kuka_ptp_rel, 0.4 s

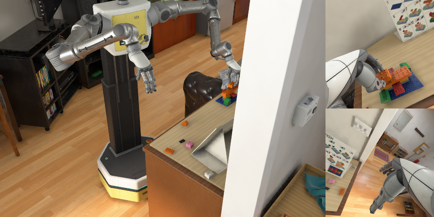R joints 71 59 -40 99 -117 91 -133, 660 -199 457, 0 0 -100, 100 0 0, 104, tips 9 -10 133, 25 112 135, 7 113 135, -11 113 131. L joints -9 89 -38 113 12 -28 92, 463 541 124, 4 -9 -100, -96 -27 -1, 25, tips 15 -28 134, 26 -69 135, 7 -70 135, -11 -46 61. Torso joints 900. Base. Camera 1774 -792 1187, -70 43 -57, 53 85 -2

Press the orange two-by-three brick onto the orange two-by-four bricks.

L: PTP_REL {A1 0.37, A2 -1.72, A3 -0.58, A4 -1.56, A5 -0.31, A6 0.46, A7 -0.91}
L: GRIP(10.4)
